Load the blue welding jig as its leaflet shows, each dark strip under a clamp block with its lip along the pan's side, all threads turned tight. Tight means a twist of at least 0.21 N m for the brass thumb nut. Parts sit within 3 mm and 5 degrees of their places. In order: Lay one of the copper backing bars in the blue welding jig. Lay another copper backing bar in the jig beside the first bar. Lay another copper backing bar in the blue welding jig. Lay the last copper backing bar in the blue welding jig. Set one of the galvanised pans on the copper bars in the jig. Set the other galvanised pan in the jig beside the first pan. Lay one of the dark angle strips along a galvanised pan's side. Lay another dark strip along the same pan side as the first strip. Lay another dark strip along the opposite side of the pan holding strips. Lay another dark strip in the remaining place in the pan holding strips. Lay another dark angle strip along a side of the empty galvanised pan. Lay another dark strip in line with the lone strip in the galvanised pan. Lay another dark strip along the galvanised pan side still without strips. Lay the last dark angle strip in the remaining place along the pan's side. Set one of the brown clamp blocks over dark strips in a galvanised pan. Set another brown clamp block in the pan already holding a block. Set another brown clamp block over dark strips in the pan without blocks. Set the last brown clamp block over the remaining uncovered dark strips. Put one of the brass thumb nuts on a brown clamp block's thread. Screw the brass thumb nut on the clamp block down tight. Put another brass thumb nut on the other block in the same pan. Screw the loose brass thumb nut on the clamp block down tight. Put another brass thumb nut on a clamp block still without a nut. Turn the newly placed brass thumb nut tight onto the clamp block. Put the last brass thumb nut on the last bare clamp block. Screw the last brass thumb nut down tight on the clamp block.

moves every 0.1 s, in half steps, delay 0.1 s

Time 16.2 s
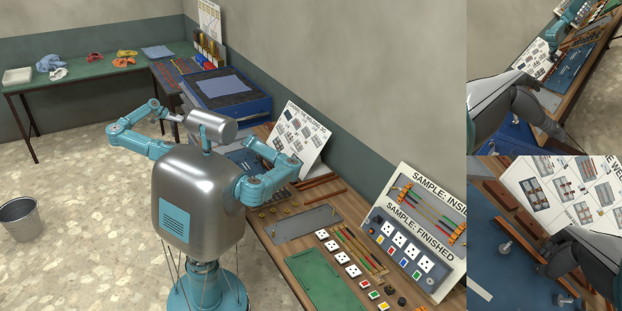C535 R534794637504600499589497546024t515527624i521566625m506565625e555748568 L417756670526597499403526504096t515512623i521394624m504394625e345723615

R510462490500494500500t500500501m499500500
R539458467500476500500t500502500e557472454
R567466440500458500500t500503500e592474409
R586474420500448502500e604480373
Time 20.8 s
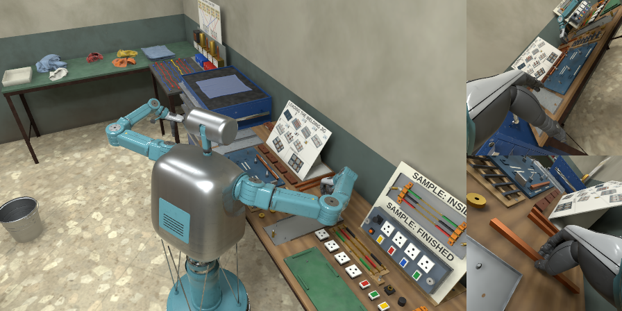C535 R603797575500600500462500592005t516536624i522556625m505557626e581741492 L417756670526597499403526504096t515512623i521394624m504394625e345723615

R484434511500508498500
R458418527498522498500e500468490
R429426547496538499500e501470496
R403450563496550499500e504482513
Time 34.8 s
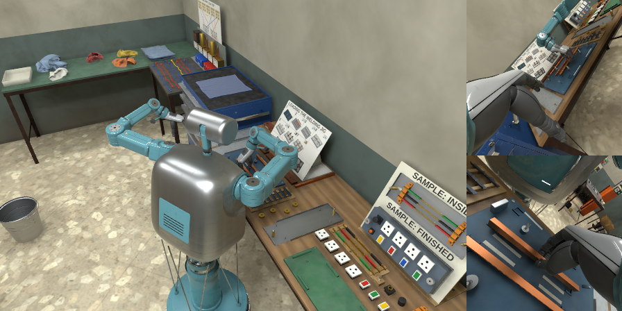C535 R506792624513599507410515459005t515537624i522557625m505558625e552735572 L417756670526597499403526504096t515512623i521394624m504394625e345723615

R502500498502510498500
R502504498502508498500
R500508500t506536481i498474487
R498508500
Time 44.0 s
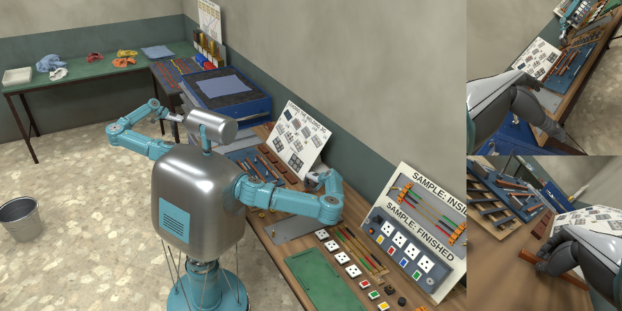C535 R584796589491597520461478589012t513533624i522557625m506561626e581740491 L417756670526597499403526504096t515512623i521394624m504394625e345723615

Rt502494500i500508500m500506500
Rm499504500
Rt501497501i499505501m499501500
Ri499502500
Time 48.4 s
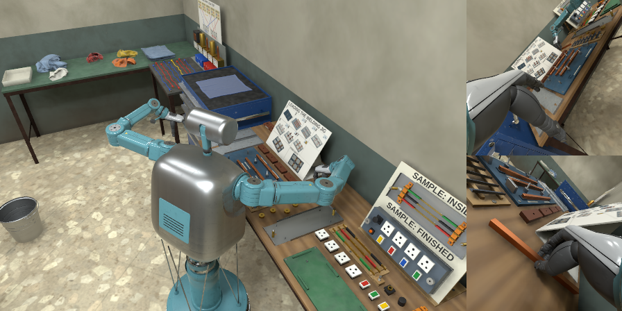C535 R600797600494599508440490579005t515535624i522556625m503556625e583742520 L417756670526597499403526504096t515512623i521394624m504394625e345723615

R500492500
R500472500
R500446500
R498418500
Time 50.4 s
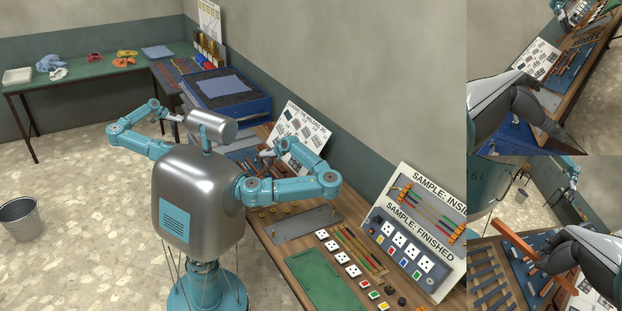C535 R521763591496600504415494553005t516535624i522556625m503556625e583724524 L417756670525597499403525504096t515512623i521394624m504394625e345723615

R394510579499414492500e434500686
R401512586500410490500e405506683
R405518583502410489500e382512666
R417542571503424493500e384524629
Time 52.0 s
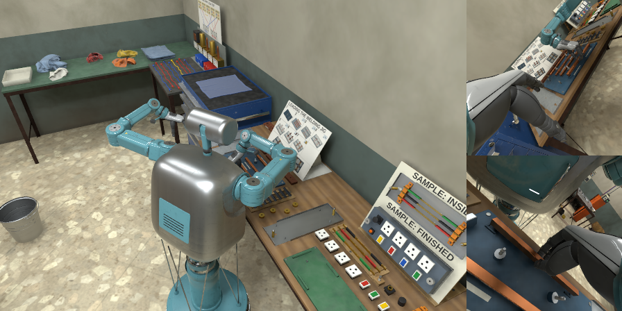C535 R489791617505600504409506458005t516535624i522556625m503556625e550738573 L417756670526597499403526504096t515512623i521394624m504394625e345723615

R498510498
R498506498
R498504500497500507500
R496504503494500513500
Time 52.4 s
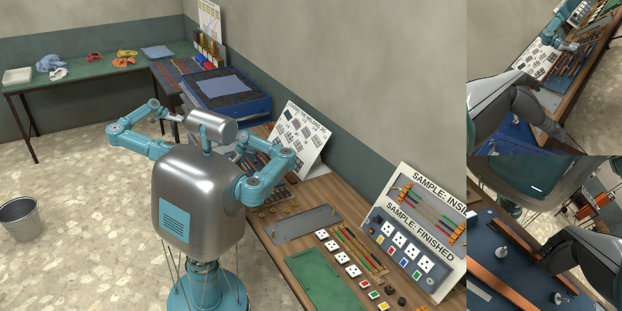C535 R488793617506600503410507457005t516535624i522556625m503556625e549739574 L417756670526597499403526504096t515512623i521394624m504394625e345723615

R503502506492500522500t504537481m502485491
R507500505490500526500
R507498503493500519500
Rm496486493
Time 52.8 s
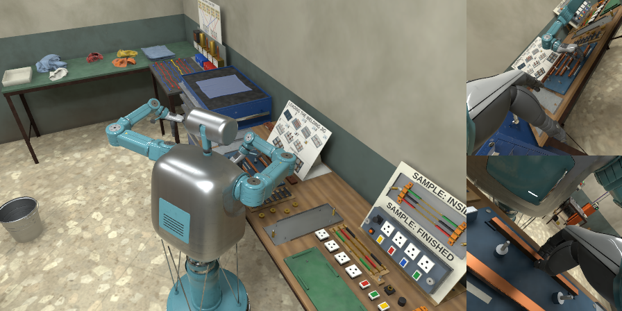C535 R489794617491600497410490458005t517535624i522555625m509555625e550745572 L417756670526597499403526504096t515512623i521394624m504394625e345723615

hold
hold
R498502500t501520493i498488495m499493497 Lt500498500i500501500m500501500
Rt501500500i501500500m502499500 Lt500492502i500505501m500503500
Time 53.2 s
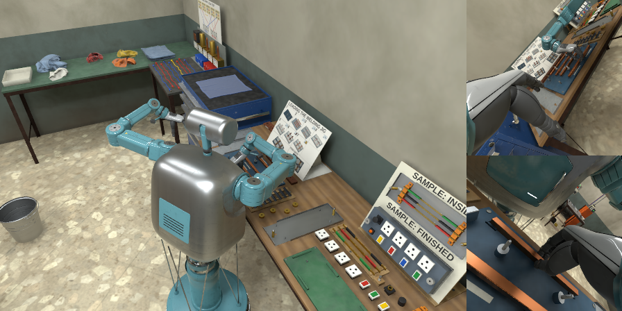C535 R489794617490599497410490458006t516535624i522556625m506556625e550745572 L417756670526597499403526504096t515511623i521395624m504394625e345723615

Rt500499500i501501500m502501500 Lt500496501i500503501
Rt500499500i501501500 Lt500501500i500499500m500501500
Rt500499499i500502499m501502499
Rt500498499i500502499m501503499
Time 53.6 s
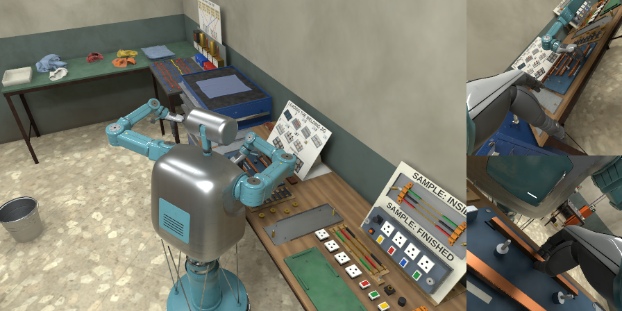C535 R489794617490599497410490457011t517532625i523558625m508558625e550745572 L417756670526597499403526504096t515510624i521396625m504396625e345723615

Rt499494500i500508500m500508500
Ri500506501m498506501
Ri499504501m497504501
Rt498496500m497501500
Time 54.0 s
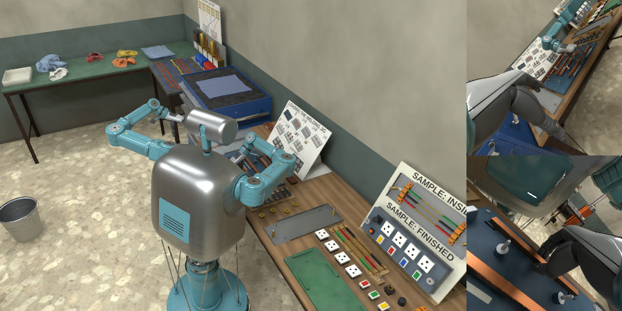C535 R489794617490599497410490457021t516528624i523565625m507564625e550745572 L417756670526597499403526504096t515510624i521396625m504396625e345723615

R502488500498500500500i499501500m497501500 L509496507500494502500
R502466500e504476501 L523490514501482504500
R512448490500506500500t500501500 L543494527499464508500
R532440474500516500500t500502500 L566506543498444511500
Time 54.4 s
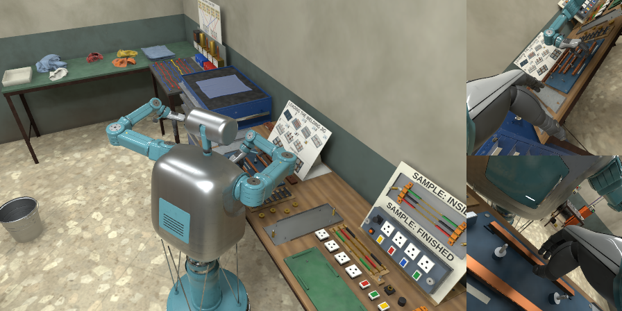C535 R490788617491599497409490459024t515526624i522565625m504565625e552741572 L421755674522597502403522490096t515510624i521396625m504396625e346722617

R549440463498522502500 L582516553496432513500
R561450455499528504500t500502500 L586522554496430513500
R568462448499532504500e579482416 L586524554496432511500
R575466442499536504500e578482399 L589526558495428509500
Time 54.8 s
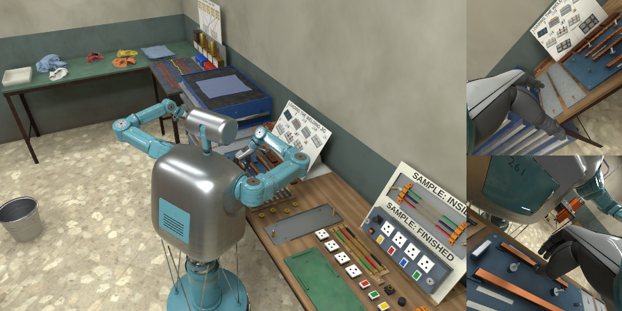C535 R502777608488599499403488478022t515528624i522565625m504565625e567737558 L438760685510599505417512445096t515510624i521396625m504396625e354726630

R584462435499540504500e575482382 L597532569493418509500
R593458427499542504500e568484365 L605538578491410510500
R599460424499544504500e554484353 L608544577487408508500
R599462424499546506500e537486348 L606548573487410506500
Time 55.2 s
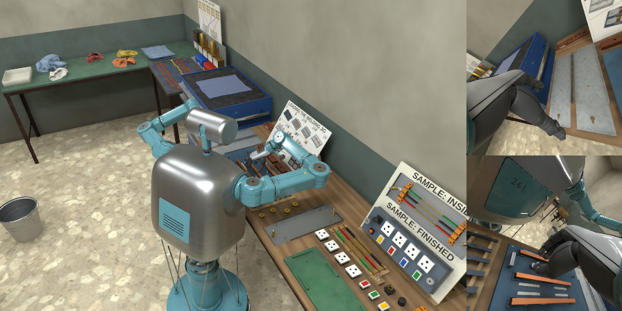C535 R521769593486599503401485508022t515529624i522565625m504565625e582733530 L459768700502600500464501407096t515510624i521396625m504396625e384744652

R595464425499546506500e519488353 L599554570487414506500
R591466428499542504500e504490359 L592558563489420504500
R582472435499538504500e493492375 L578556554490434502500
R575476441501536504500e483492391 L563552546492444501500
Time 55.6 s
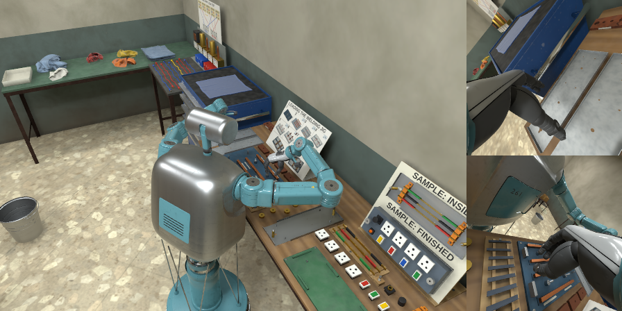C535 R540762578483598508409482538022t515529624i522565625m504565625e584731500 L478779713503600491519490402096t515510624i521396625m504396625e419747657

R577478440500536502500e476494395 L547550535494456501500
R588478432500540502500e465492390 L528546520498474500500
R594478423501544504500 L509538507
R598478420503548504500 L500520502502498500500
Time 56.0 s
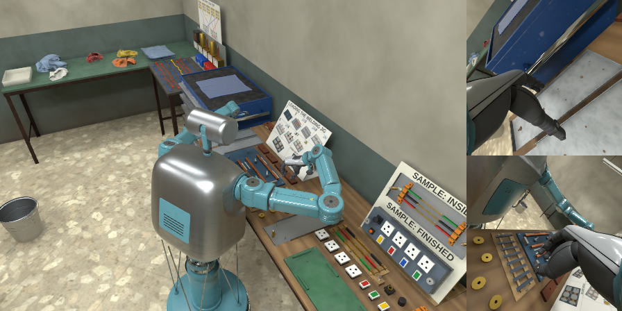C535 R558757565484598514425479563022t515529624i522565625m504565625e576730477 L484788718505599488539487409096t515510624i521396625m504396625e435746655

R600482420503548504500
R600484420503548504500
R598484422502546502500
R595484425502546502500
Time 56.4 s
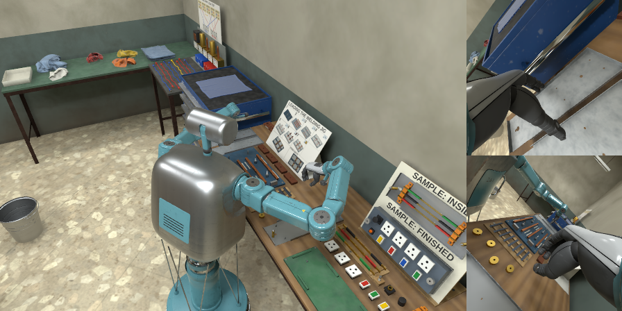C535 R579753548488597522452475584022t515529624i522565625m504565625e565729460 L484789718505599489539488409096t515510624i521396625m504396625e435747655

R581492438502538502500
R553504456500526500500
R529510477500514498500
hold
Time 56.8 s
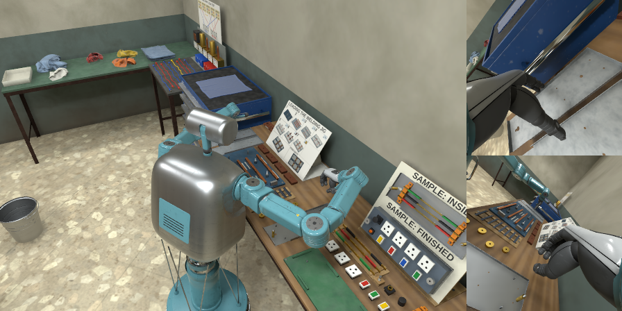C535 R591753538492597525470474592022t515529624i522565625m504565625e560729454 L484789718505599489539488409096t515510624i521396625m504396625e435747655

hold
hold
hold
L502516500
L504530501
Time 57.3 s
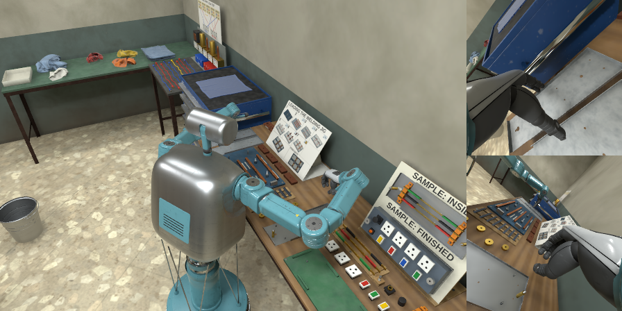C535 R592753538492597525470474592022t515529624i522565625m504565625e559729454 L484790718505599489539488409096t515510624i521396625m504396625e435747654

L502534502
L499526504
L496514511
L493504519
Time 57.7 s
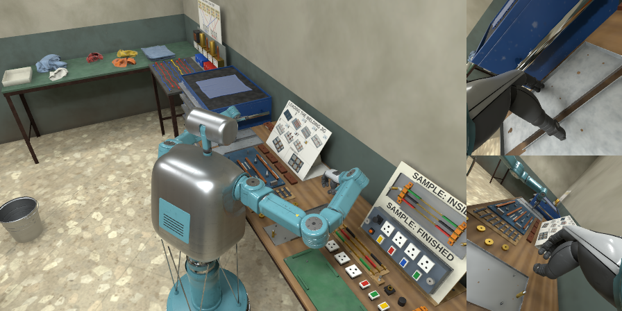C535 R592753538492597525470474592022t515529624i522565625m504565625e559729454 L484795719505599489539488409096t515510624i521396625m504397625e436749654

L493502517
L494500511m500497500
L496488503502500502500
L498478500504500501500m500496500
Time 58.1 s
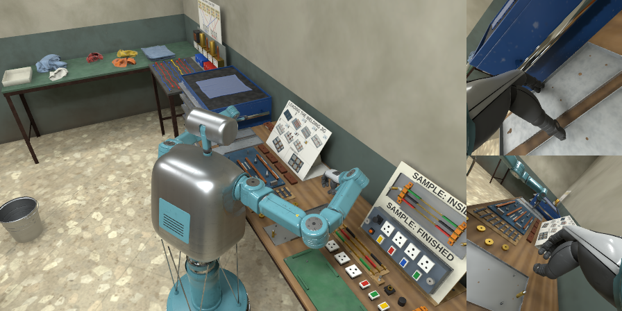C535 R592753538492597525470474592022t515529624i522565625m504565625e559729454 L483795721504599489539488409096t515510624i521396625m504396626e437748654

L499482506509500503500m500498500
L496496513511500504500m500500499
L494508515514500508500m500501500
L494516513515500507500m500501500
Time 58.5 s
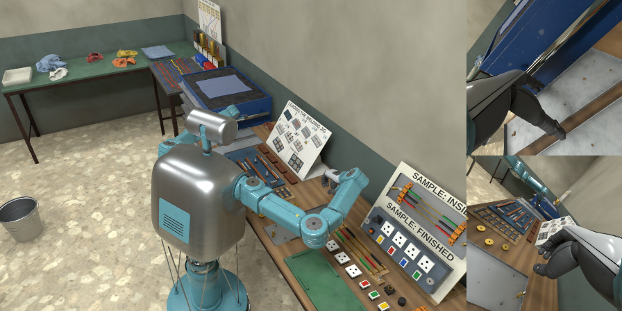C535 R592753538492597525470474592022t515529624i522565625m504565625e559729454 L482793724501600497540497408096t515510624i521396625m504395625e436748654

L497522509
L498524502504500501500
L498522502
L500518500
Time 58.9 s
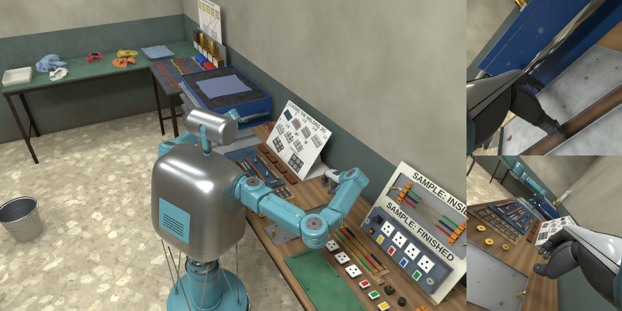C535 R592753538492597525470474592022t515529624i522565625m504565625e559729454 L482798725499600502540502408096t515510624i521396625m504396625e436751653

hold
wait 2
L500502500t500495501i500503501m500503500
Lt500493501i500505501m500505500
L500502500m500505500
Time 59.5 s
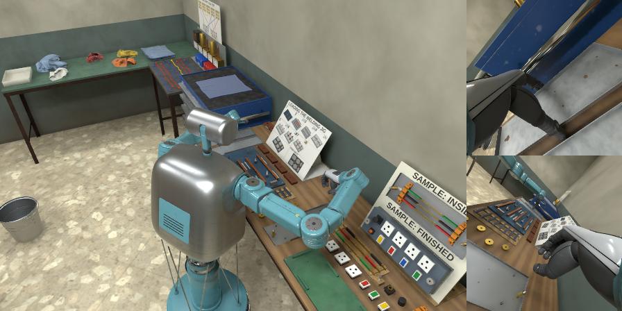C535 R592753538492597525470474592022t515529624i522565625m504565625e559729454 L482798725499600502540502408096t515509624i521397625m504397625e436751653

Lt500498501i500501500m500501500
Lt500486503i500506502m500505501
Lt501473503i499515503m500509501
Lt501463502i499522504m500513501
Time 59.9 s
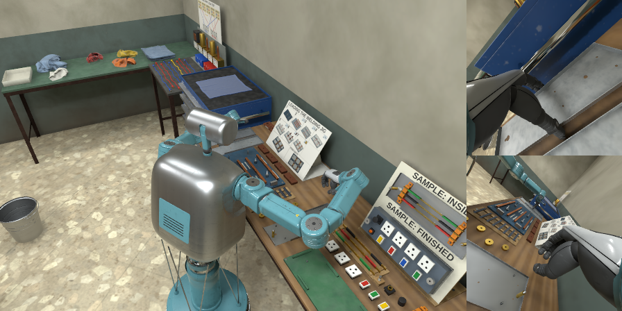C535 R592753538492597525470474592022t515529624i522565625m504565625e559729454 L482798725499600501540502408094t515507625i521398625m504397625e436751653

hold
Lt501467501i499524504m500514501
L500502500m500513500
L500500500
L500486498
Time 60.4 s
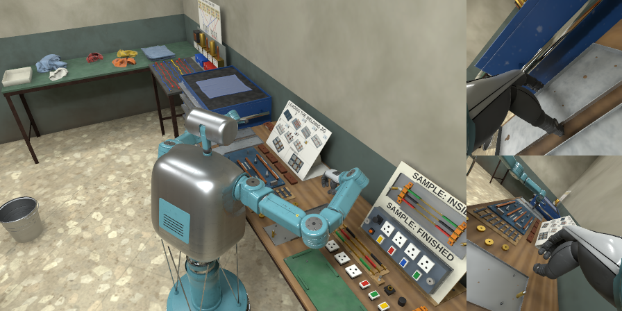C535 R592753538492597525470474592022t515529624i522565625m504565625e559729454 L482798725499600502540502408092t515505625i521398625m504399626e436751653

L500462498
L501430496500502500500
L502404487500506500500
L506406464500516500500
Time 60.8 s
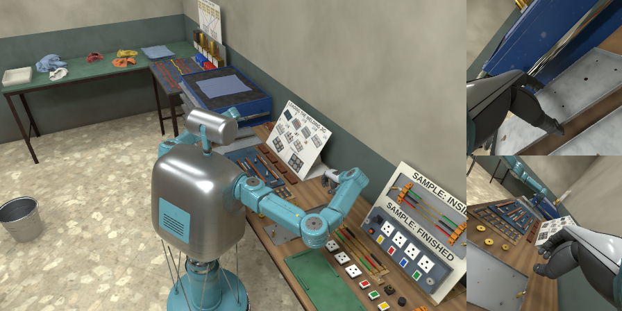C535 R592753538492597525470474592022t515529624i522565625m504565625e559729454 L482788724499600502539502408091t515505625i521399626m504399626e434747655

L509428432500532500500e438494515
L510452403500544500500e425508513
L512468382498554500500e426516507
L517480371498560500500e438518503
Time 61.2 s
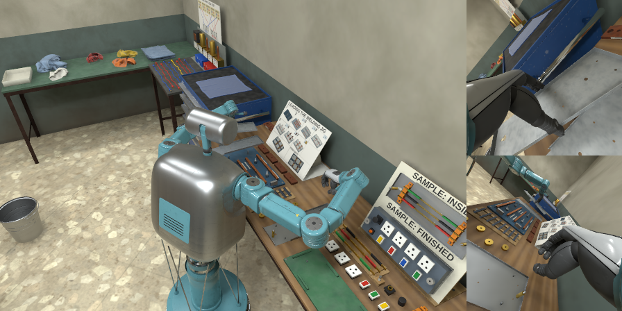C535 R592753538492597525470474592022t515529624i522565625m504565625e559729454 L484774709500600503515503401091t515505625i521399626m504399626e420748657

L518486365498562500500e447514499
L517490363498562500500e459512497
L518492365496562501500e471512497
L518498365496562501500e481512497
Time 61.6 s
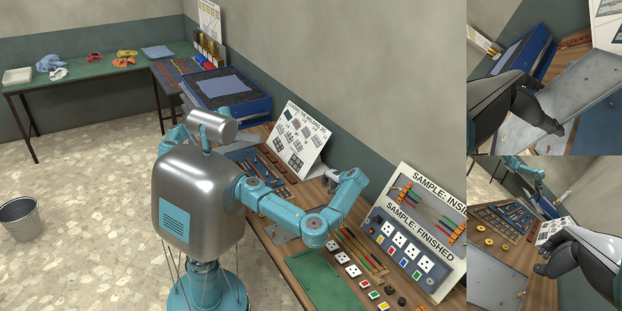C535 R592753538492597525470474592022t515529624i522565625m504565625e559728454 L488772681501600503471503404091t515505625i521399626m504399626e411751657

L520504365498562500500e489512498
L517508363498562500500
L518512365496562501500
L520518367496560501500
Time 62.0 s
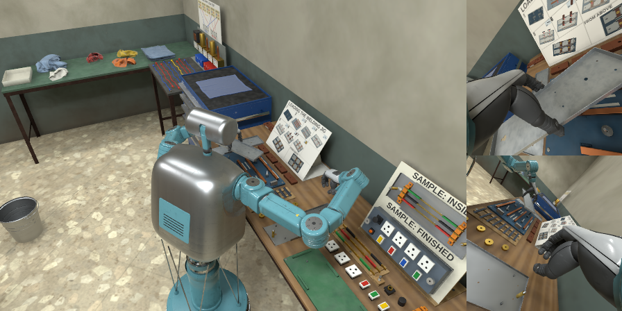C535 R592753538492597525470474592022t515529624i522565625m504565625e559729454 L491773653501600502432502426091t515505625i521399626m504399626e410754656

L519522371498558500500
L516526390498550500500
L509532432498532500500
L505534469498514498500
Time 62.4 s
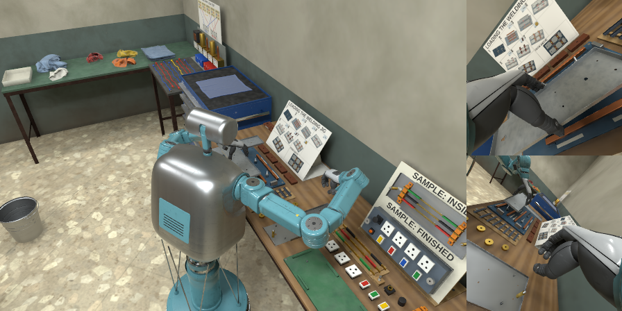C535 R592753538492597525470474592022t515529624i522565625m504565625e559729454 L495778629501600501410502457091t515505625i521399626m504399626e415759654

L503522491
L500506498
hold
hold
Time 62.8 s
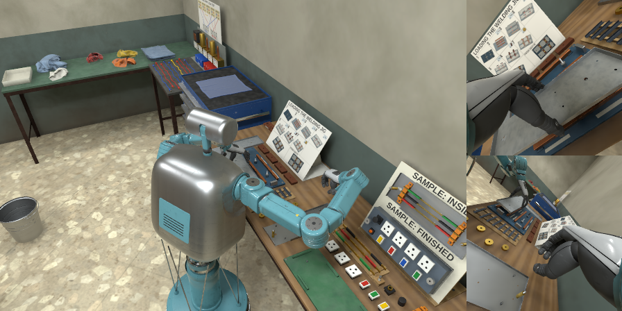C535 R592753538492597525470474592022t515529624i522565625m504565625e559729454 L495782627502600500408502460091t515505625i521399626m504399626e413761653

L498504500493500495500
L498508502488498492500
L496510503
L498508500497498496500
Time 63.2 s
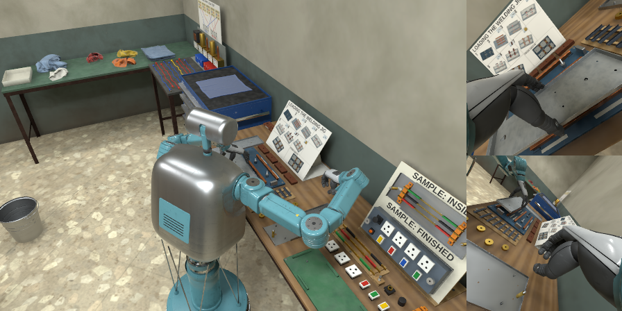C535 R592753538492597525470474592022t515529624i522565625m504565625e559729454 L495784627505600495409503459091t515505625i521399626m504399626e409762653

L500508500
L500508500
L500506500
hold
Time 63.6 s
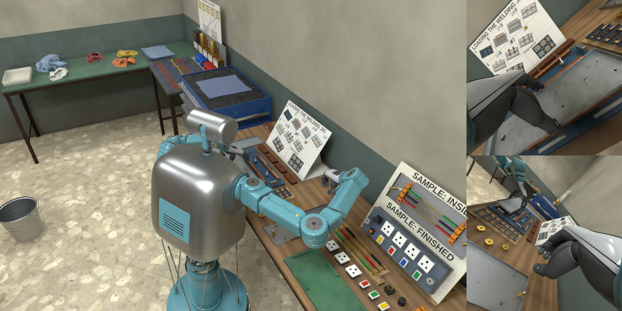C535 R592753538492597525470474592022t515529624i522565625m504565625e559729454 L495786627506600495409504459091t515505625i521399626m504399626e408763652

hold
hold
L500510500
L500522500
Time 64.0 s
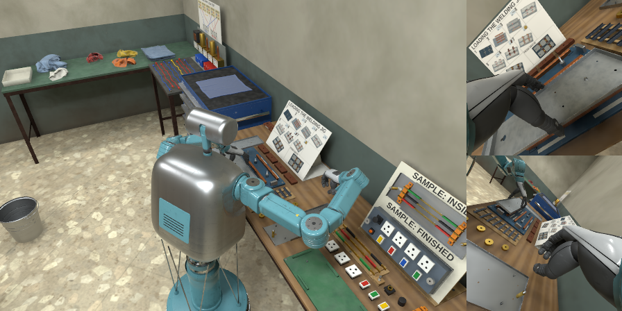C535 R592753538492597525470474592022t515529624i522565625m504565625e559729454 L495787627506600495409504459091t515505625i521399626m504399626e408764652

L500524500
L500518500e493502497
hold
hold
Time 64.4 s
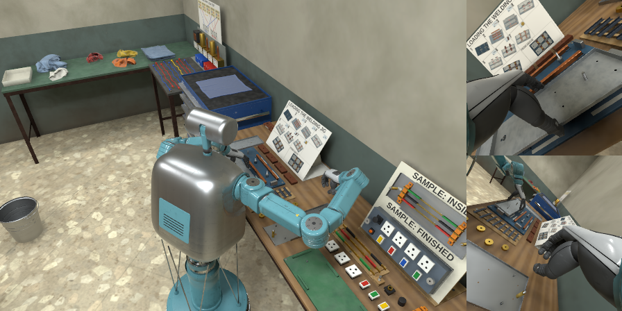C535 R592753538492597525470474592022t515529624i522565625m504565625e559729454 L495791627506600495409504459091t515505625i521399626m504399626e407765651

hold
L500502500t500475502i500517503m501509500
Lt500492501i500506501m500503500
Lt500501500i500499500m500499500
Li500498499m500499500
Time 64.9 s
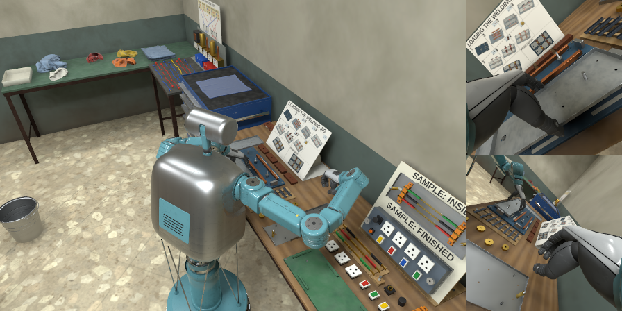C535 R592753538492597525470474592022t515529624i522565625m504565625e559729454 L495791627506600495409504459094t515507624i521398625m504398625e407765651

Lt500501500i500499500m500498500
Lm500497500
Lt500501500
hold
